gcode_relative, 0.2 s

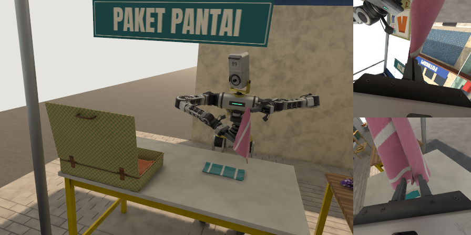R 500 39 265, 23 86 -45, 97 -26 0, 31. L 486 116 461, 68 -72 -9, 73 69 1, 3. Base. Camera 1986 142 808, -91 -30 -28, -33 94 6

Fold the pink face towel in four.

T2 G91 G1 X0.0 Y0.0 Z0.0 A0.0 B0.0 C0.0 S1.9
